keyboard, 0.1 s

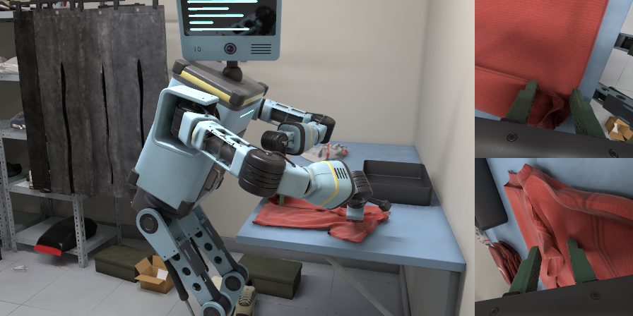R 371 510 1297, 21 65 73, -17 76 -63, 35. L 125 517 1434, 0 100 -1, -96 1 28, 44. Base. Camera 1361, 0 25 97, 100 0 0

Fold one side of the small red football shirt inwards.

R> r1 z2
